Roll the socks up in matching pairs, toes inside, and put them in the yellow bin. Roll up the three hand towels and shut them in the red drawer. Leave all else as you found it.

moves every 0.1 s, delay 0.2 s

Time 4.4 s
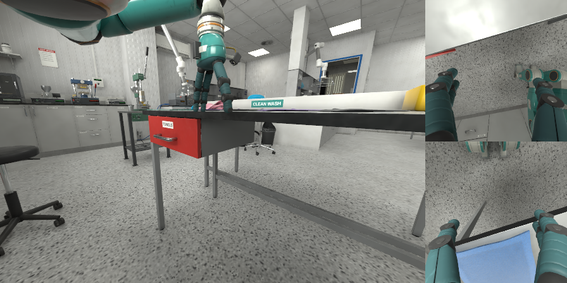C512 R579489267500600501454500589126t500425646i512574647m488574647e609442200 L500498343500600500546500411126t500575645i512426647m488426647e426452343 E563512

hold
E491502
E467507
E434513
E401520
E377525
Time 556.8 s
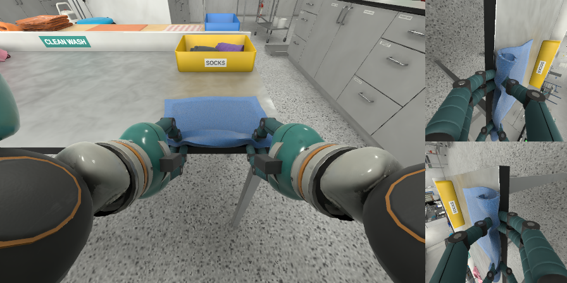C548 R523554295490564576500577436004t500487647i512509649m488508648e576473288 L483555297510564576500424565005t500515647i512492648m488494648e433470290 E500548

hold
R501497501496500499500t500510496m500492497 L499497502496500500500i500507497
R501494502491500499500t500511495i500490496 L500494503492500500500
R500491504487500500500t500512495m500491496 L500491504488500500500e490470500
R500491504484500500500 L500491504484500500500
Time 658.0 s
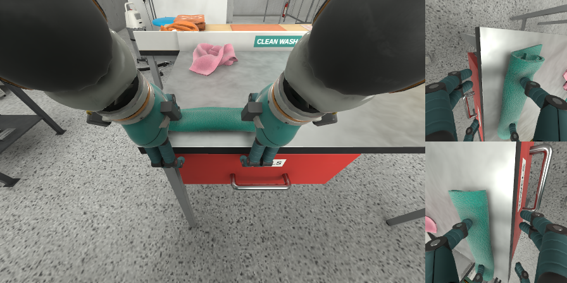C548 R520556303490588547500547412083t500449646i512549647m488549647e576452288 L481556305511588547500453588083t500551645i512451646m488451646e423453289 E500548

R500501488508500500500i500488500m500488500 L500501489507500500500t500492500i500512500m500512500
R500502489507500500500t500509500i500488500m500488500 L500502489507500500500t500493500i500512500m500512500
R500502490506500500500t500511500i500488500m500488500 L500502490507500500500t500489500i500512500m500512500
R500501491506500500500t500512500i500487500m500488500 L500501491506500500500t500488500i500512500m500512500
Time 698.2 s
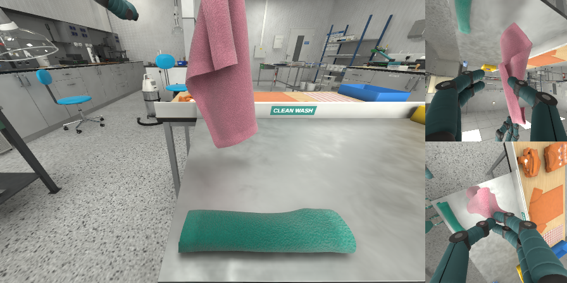C530 R508452336500594534529468590000t500491645i512504647m488499645e557404261 L475487306579553531463500593039t500529646i512472646m488472646e370454242 E500530

hold
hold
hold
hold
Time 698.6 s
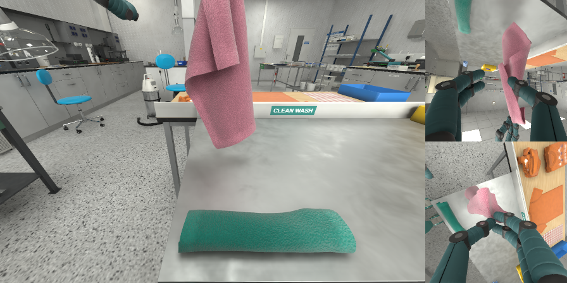C530 R508452336500594534529468590000t500491645i512504647m488499645e557404261 L475487306579553531463500593039t500529646i512472646m488472646e370454242 E500530

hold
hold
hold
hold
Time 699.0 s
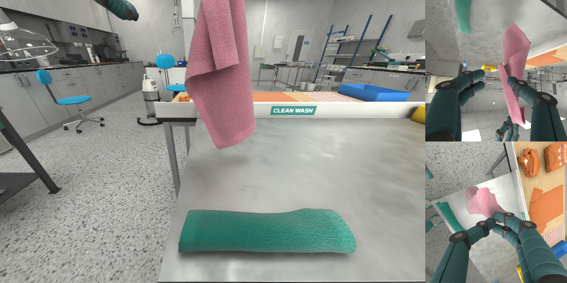C530 R508452336500594534529468590000t500491645i512504647m488499645e557404261 L475487306579553531463500593039t500529646i512472646m488472646e370454242 E500530

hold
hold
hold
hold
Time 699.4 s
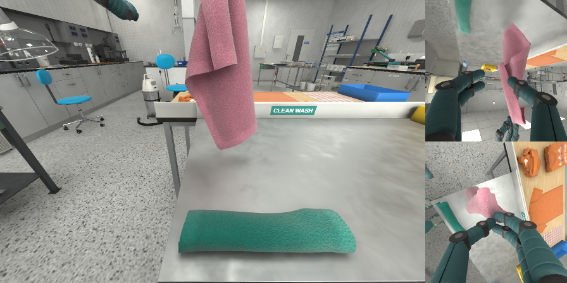C530 R508452336500594534529468590000t500491645i512504647m488499645e557404261 L475487306579553531463500593039t500529646i512472646m488472646e370454242 E500530

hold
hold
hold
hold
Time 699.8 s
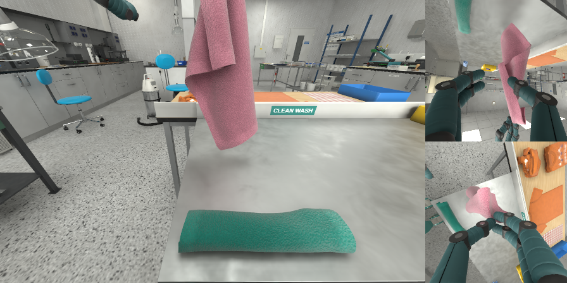C530 R508452336500594534529468590000t500491645i512504647m488499645e557404261 L475487306579553531463500593039t500529646i512472646m488472646e370454242 E500530

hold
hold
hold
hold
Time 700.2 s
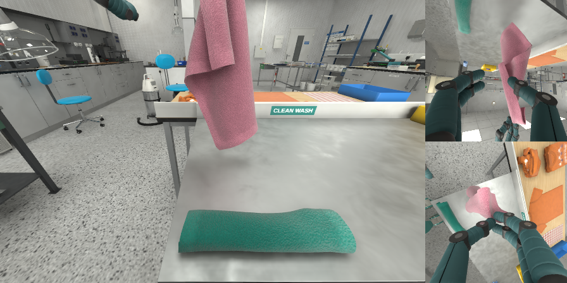C530 R508452336500594534529468590000t500491645i512504647m488499645e557404261 L475487306579553531463500593039t500529646i512472646m488472646e370454242 E500530

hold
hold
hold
L501501503500500498500t500498500i500501500m500501500
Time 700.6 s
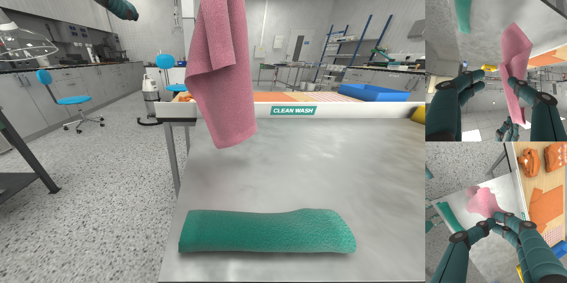C530 R508452336500594534529468590000t500491645i512504647m488499645e557404261 L475487306579553531463500593039t500529646i512472646m488472646e370454242 E500530

L502502507499501495500
L502503510499502491500t500495499i500504500m500504500
L503504513499502489500t500499500i500500501m500500501
L504504514498502488500t500496499i500503500m500503500
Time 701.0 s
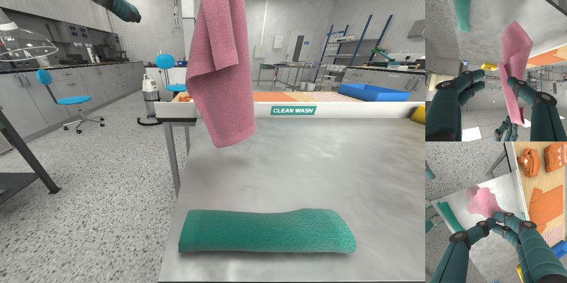C530 R508452336500594534529468590000t500491645i512504647m488499645e557404261 L475487308581550530464502593038t500528646i512473646m488473646e370456243 E500530

R500500500 L505504513498502488500t500499500e503525508
L506504512499502488500t500497499i500503499m500503499
L507504512499502487500t500501501i500501500m500501500
L507505511498502488500t500498500i500502500m500502500e508543507
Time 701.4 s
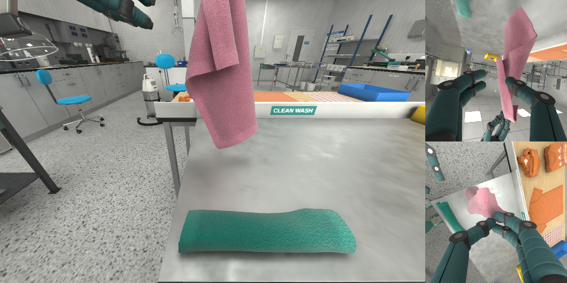C530 R508452336500594534529468590000t500491645i512504647m488499645e557404261 L477489313589536526468511594032t500524645i512475647m488475647e370467246 E500530

L507504510498502488500t500495499i500505499m500505499e510545506
L507503509499501487500t500500501i500501500m500501500e512545504
L507503508499501488500t500501500e515544503
L508503507499502489500t500503501m500498501e518542503
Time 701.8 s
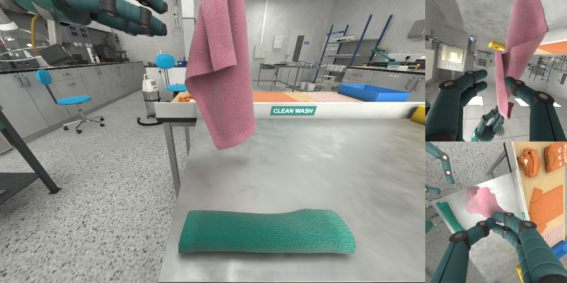C530 R508452336500594534529468590000t500491645i512504647m488499645e557404260 L480490317595522523473517595030t500524645i512477646m488477646e374484249 E500530

L509503507499502490500e519537503
L509503506499501493500e516525504
L510502505e512512505
L512501505e509505507
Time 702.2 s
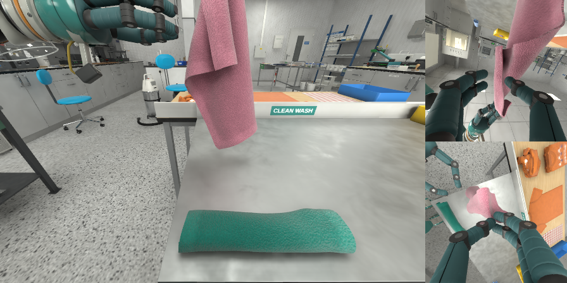C530 R508452336500594534529468590000t500491645i512504647m488499645e557404261 L484491321598504520480524595029t500524646i512478646m488477647e381502251 E500530

L513502505
L513503504
L512501503i500499500
L513500502
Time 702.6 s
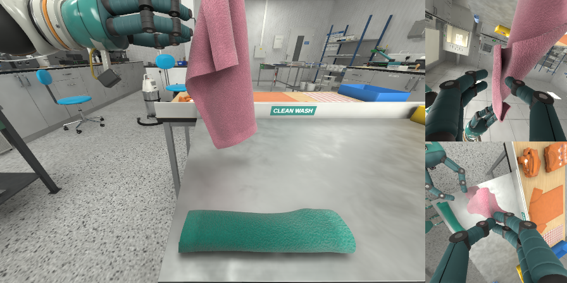C530 R508452336500594534529468590000t500491645i512504647m488499645e557404261 L489492323598501519481525595029t500524646i512478646m488477647e386505254 E500530

L513500501
L513500501
L513500500
L512501499
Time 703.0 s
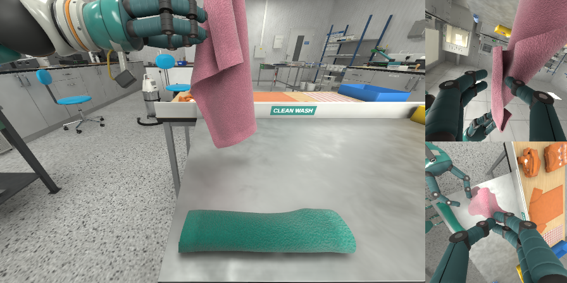C530 R508452336500594534529467590000t500491645i512504647m488499645e557404261 L495492324598502520481525595030t500524646i512477646m488477647e389506257 E500530

L512500498
L510500498
L507500498
hold
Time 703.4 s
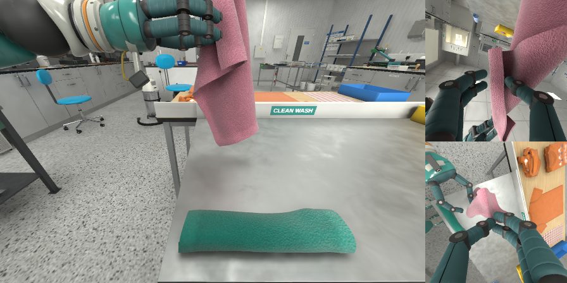C530 R508452336500594534529468590000t500491645i512504647m488499645e557404261 L500492324598501520481525595030t500524646i512477646m488477647e392506259 E500530

L501500500
L500500500
hold
hold
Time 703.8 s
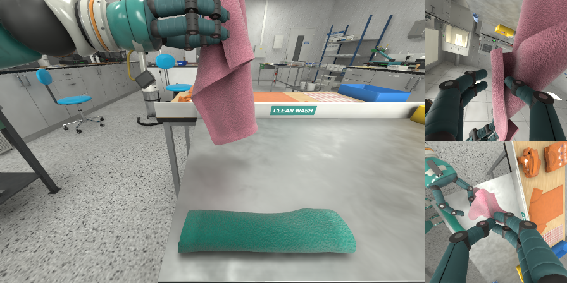C530 R508452336500594534529468590000t500491645i512504647m488499645e557404261 L502492323598502520480525595030t500524646i512477646m488477647e393506260 E500530

hold
hold
hold
hold
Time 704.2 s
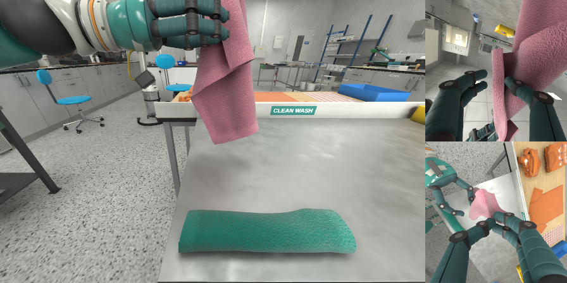C530 R508452336500594534529468590000t500491645i512504647m488499645e557404261 L502492323598502520481525595030t500524646i512477646m488477647e393506260 E500530

hold
hold
hold
hold
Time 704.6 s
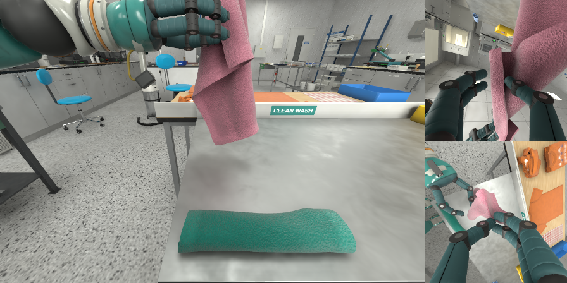C530 R508452336500594534529468590000t500491645i512504647m488499645e557404261 L502492323598502520481525595030t500524646i512477646m488477647e393506260 E500530

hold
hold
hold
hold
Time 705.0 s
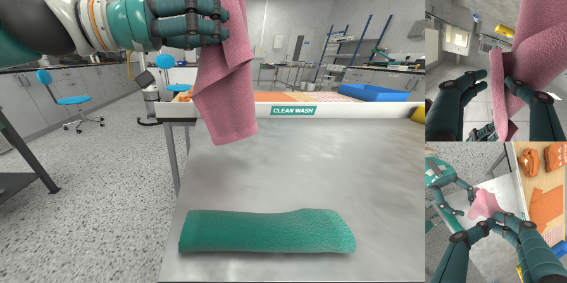C530 R508452336500594534529468590000t500491645i512504647m488499645e557404261 L502492323598502520481525595030t500524646i512477646m488477647e393506260 E500530

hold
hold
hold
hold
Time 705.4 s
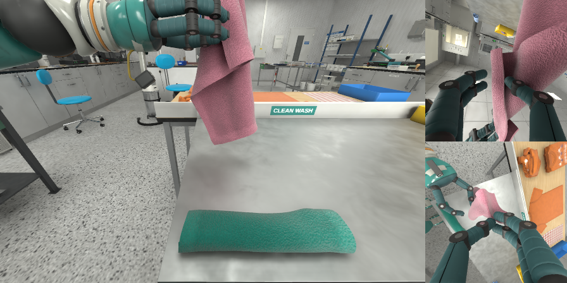C530 R508452336500594534529468590000t500491645i512504647m488499645e557404261 L502492323598502520481525595030t500524646i512477646m488477647e393506260 E500530

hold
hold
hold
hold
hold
